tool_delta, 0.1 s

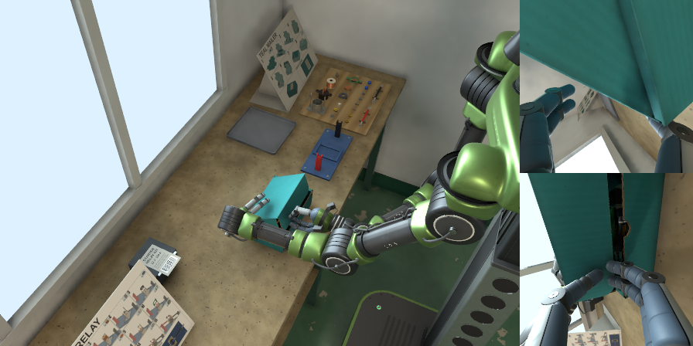R 110 1324 973, -76 51 39, 45 86 -24, 4, tips 0 -13 143, 12 9 145, -12 9 145. L -19 1335 1034, 48 43 77, -58 81 -9, 88, tips 0 53 145, 12 -52 147, -12 -52 147. Base. Camera 2243, 0 75 67, 100 0 0

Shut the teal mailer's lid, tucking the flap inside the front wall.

R501508508495500499510t500497503i500506502m500506502 L504500501500500504499t500499500i500500500m500500500 B500500500
